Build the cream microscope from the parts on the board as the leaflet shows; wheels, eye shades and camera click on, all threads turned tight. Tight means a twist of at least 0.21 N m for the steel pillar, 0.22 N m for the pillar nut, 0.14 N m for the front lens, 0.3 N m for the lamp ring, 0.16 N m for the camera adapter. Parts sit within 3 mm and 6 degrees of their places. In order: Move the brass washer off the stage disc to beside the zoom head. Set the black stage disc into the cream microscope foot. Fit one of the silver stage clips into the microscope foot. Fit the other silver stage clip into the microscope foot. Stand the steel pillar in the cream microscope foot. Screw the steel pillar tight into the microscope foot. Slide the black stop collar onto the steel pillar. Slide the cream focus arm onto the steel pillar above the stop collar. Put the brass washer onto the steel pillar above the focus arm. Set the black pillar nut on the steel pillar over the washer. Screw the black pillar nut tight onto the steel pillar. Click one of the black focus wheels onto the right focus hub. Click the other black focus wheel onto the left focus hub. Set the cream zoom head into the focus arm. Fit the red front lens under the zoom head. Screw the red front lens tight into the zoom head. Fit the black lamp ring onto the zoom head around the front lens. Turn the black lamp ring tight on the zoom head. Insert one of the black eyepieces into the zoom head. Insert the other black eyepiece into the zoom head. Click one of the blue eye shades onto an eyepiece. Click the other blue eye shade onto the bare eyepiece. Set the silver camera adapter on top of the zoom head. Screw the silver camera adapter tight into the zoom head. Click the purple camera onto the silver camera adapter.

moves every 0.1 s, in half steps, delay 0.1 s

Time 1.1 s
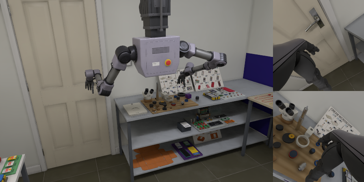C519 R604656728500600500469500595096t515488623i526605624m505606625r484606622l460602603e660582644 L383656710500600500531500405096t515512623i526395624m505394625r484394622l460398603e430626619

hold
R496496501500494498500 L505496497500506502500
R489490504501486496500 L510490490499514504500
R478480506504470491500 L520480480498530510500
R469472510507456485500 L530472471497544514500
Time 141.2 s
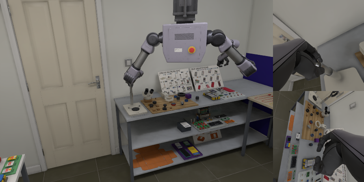C519 R692609702532591527408522532004t515533608i522560609m505544574r489540566l473538559e700595612 L476659744500600501541501409015t515469624i522440625m505438624r488457556l472460551e475604638

L501510496500572498500
L501510496500572498500
L499512496500572498500
L499512496500572500500
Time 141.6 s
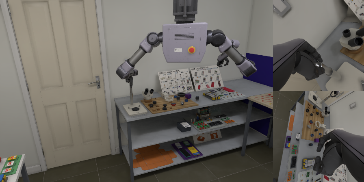C519 R692609702532591527408522532004t515533608i522560609m505544574r489540566l473538559e700595612 L476659743501600501487501401015t516469624i522440625m505438624r488457556l472460551e463592640

L499512496500574500500
L499512496498572498500
L499512496498574498500
L499512496500572498500
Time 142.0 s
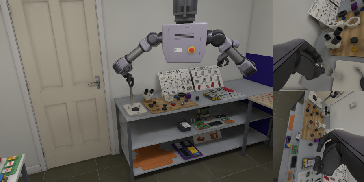C519 R692609702532591527408523533004t515533608i522560609m505544574r489540566l473538559e700595612 L476659743501600500438501422015t517469624i522440625m505438624r488457556l472460551e460587649

L499512496500574498500t504461480m500519491
L498512498498572500500
L498512498498574500500
L498512498500572500500
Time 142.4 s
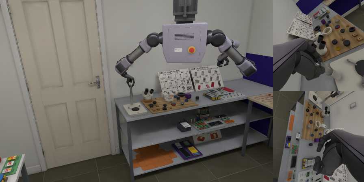C519 R692609702532591527408523533004t515533608i522560609m505544574r489540566l473538559e700595612 L476659742501600500406501465015t517468624i522439625m505438624r488457556l472460551e469591663

L498512498498564500500
L500512498498548500500
L500512498498528500500
hold
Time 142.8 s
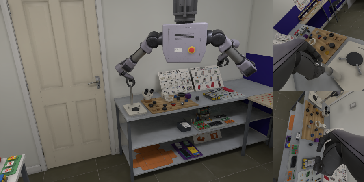C519 R692609702532591527408523533004t515533608i522560609m505544574r489540566l473538559e700595612 L475659742502600500400502507014t517468623i522439625m505437625r488457556l472460551e478591676

hold
L503512496500498502500t502471487i499515494m500515493
L503512496500496502500t500489497i500505498m500505498
L503512496500496500500t500501500i500499500m500500501
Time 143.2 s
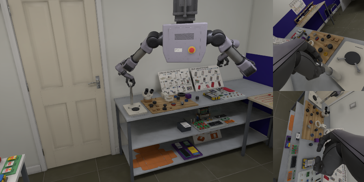C519 R692609702532591527408523532004t515533608i522560609m505544574r489540566l473538559e700595612 L475659742501600499400501508015t517468623i522439625m505437625r488457556l472460551e478592675

L503512496500490500500m500499500
L502510498500468502500i500499500
L502504500500442502500t500500499i500499500m500499499
L502500498502418500500t500502500i500497500m500497500
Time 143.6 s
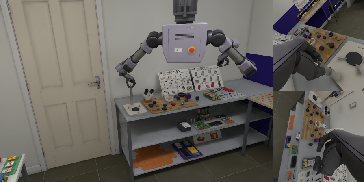C519 R693609702532591527408523532004t515533608i522560609m505544574r489540566l473538559e700595612 L476660742500600499400500490019t517471624i522437625m505435625r488457556l472460551e472592667

L502498498502402500500t500506500i501493500m500494500r500501503l500501502
L504498501502404500500t499506500i501492500m500493500r500502506l500501504
L506498501502408498500t498504500i500496500r500503507l500501504
L506498501502414498500m500499500r500501506l500501505
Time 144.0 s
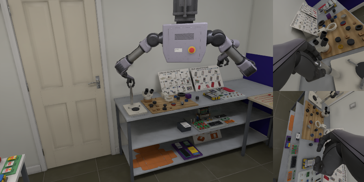C519 R693609702532591527408522532004t515533608i522560609m505544574r489540566l473538559e700595612 L476660742499600499430498429032t517476624i523430625m505429625r488459560l473461553e461588648

L504498503502414500500m500502500r500500504l500501504
L505498505504416501500t499499501r500500503l500501504
L503500505504408501500
L501500504502402500500
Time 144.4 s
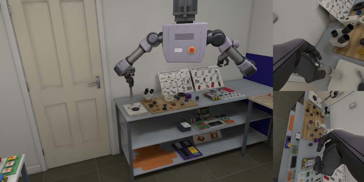C519 R693609702532591527408523532004t515533608i522560609m505544574r489540566l473538559e700595612 L477660743500600499487499401031t515477624i523430625m505430625r489460565l473462559e467596639

L501500504502398502500
L499500506502392502500
L497500504502394502500
L495500503500394502500
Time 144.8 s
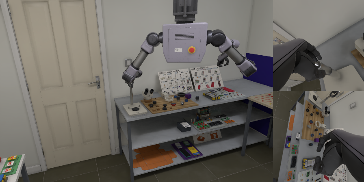C519 R693609702532591527408523533004t515533608i522560609m505544574r489540566l473538559e700595612 L476660744501600500561499421031t515476625i523430625m505430625r489460566l473462559e486611643

L498500502498394502500
L500500502498394502500
L500500502497408504500
L498498500497424504500
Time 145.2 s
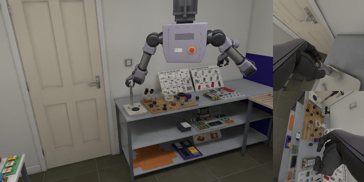C519 R693609702532591527408523533004t515533608i522560609m505544574r489540566l473538559e700595612 L476660744501600501599499486030t515476625i523430625m505430625r489460566l473462559e502614660

L498498500498454502500
L500500500
hold
hold
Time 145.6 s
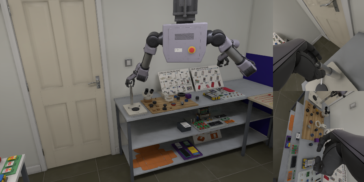C519 R693609702532591527408523532004t515533608i522560609m505544574r489540566l473538559e700595612 L475660744500600500599500514030t515476625i523430625m505430625r489460566l473462559e505613665

hold
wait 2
L500502498
L500502498500498500500
hold
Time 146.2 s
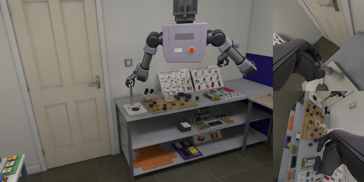C519 R693609702532591527408523532004t515533608i522560609m505544574r489540566l473538559e700595612 L475660744500600500599500514030t515476625i523430625m505430625r489460566l473462559e506613665

hold
L500496502500502500500t500498500
L499492504t500495500i500503501m500504501
L499494504500502502500t500495500i499507501m500508501
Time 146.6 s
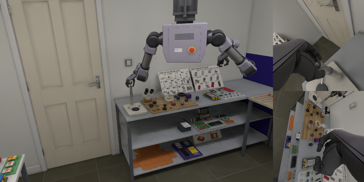C519 R693609702532591527408523532004t515533608i522560609m505544574r489540566l473538559e700595612 L475659744500600500599500514028t515474625i522431625m505431625r489460566l473462559e505613665

L500498502500504502500t500495500i500504500m500505500
L500500500500508500500t500495500i499506500m500505500
L500500500500516500500t501493498i500504499m500504498
L502500500500536500500t502481494i499510497m500510496r500500498l500500498
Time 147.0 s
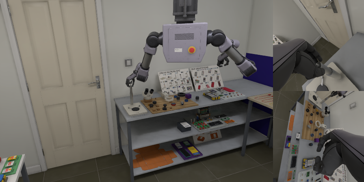C519 R693609702532591527408523532004t515533608i522560609m505544574r489540566l473538559e700595612 L475659745500600500600500507019t515470625i522438626m505435626r489460566l473462559e505613664

L502500500500560500500t503471488i499514495m500515493r500500497
L500500498500582500500t502475490i499511496l500500497
L500500498500598500500i499511496r500500497
L500498498500604498500t501476491r500500497l500500498
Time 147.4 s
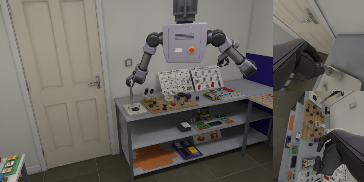C519 R693609702532591527408523532004t515533608i522560609m505544574r489540566l473538559e700595612 L476659744499600499587500452015t516468624i522441625m505436625r489460563l473462556e495614650

L500498498500606498500t501477492i499509497l500500498
L500500498500606498500t500478492i499508497m500513495r500500497l500500498
L500500498500608498500t500479493i499507498m500512496l500499498
L501500496500606498500t500481493i500506498m500511496r500499497l500499498
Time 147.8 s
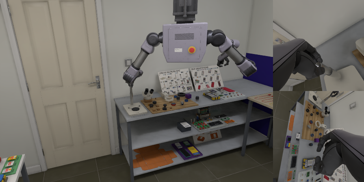C519 R693609702532591527408522532004t515533608i522560609m505544574r489540566l473538559e700595612 L477659744499600499526499404015t516469624i522441624m505437625r489460559l473462554e474603639

L498500498500602498500t499482494i500505498m500510496l500499498
L498500498500592498500t499484494m500509496r500499498l500499498
L496500497500586498500t499484495i500504499r500499499
L496500499498584498500t500482494i500505499m500510496r500499499l500499499
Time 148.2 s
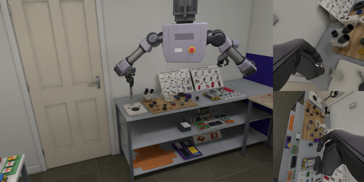C519 R693609702532591527408523532004t515533608i522560609m505544574r489540566l473538559e700595612 L477659743498600500457499410015t515469624i522441624m505437625r488459557l472460552e461589643

L496500499498588498500t500478492i500507498m500512495r500498499
L496500501498588498500t500477492i499508497
L496500501498596498500
L495500503498602498500t499478492
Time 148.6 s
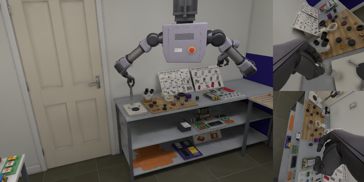C519 R693609702532591527408523532004t515533608i522560609m505544574r489540566l473538559e700595612 L476659742499600500410499456015t516469624i522441624m505437625r488457556l472460551e465589657

L497500504498592498500
L499498504498572500500
L501498504498544500500
hold
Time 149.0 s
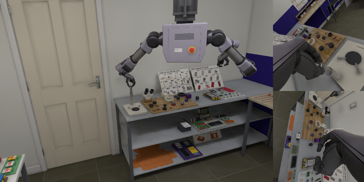C519 R693609702532591527408523532004t515533608i522560609m505544574r489540566l473538559e700595612 L475659742500600500400500508015t516468624i522440625m505436625r488457556l472460551e477592674

hold
hold
L500500502
hold
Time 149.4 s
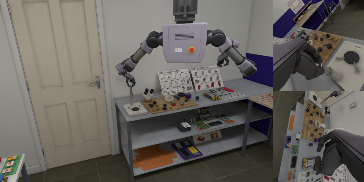C519 R693609702532591527408523532004t515533608i522560609m505544574r489540566l473538559e700595612 L475659742500600500400500510015t515468624i522440625m505436625r488457556l472460551e477592675

hold
L502500502
Lt499487496i500505499m500508497
L504500503500498500500t500498500i500501500m500501500
L504500503500496500500t500501500i500499500m500499500
L504500503500494500500
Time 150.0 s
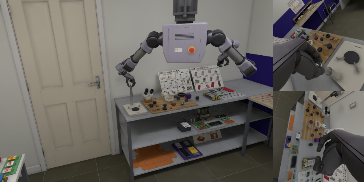C519 R693609702532591527408523532004t515533608i522560609m505544574r489540566l473538559e700595612 L475659742500600500400500509017t515470624i522440625m505436626r488457556l472460551e477592674

L504500503500484500500t500500499i500499500m500499500
L502500502500460500500t500500499i500499500m500499500
L502500502502434500500t499502500i500496500m500496500
L502500500502410500500t499505500i501492500m500495500r500502504l500501503
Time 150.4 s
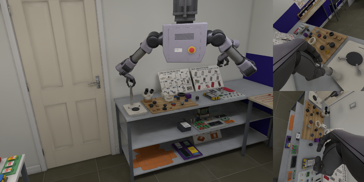C519 R693609702532591527408523532004t515533608i522560609m505544574r489540566l473538559e700595612 L476659742499600500402499479022t515472624i522437625m505434625r488457556l472460551e470591665

L504500499500402498500t499505500i501491500r500501505l500501504
L504500501502408498500i500495500r500501505l500501504
L504500503502412498500t500501500r500501506l500501504
L504500501502414498500l500501504
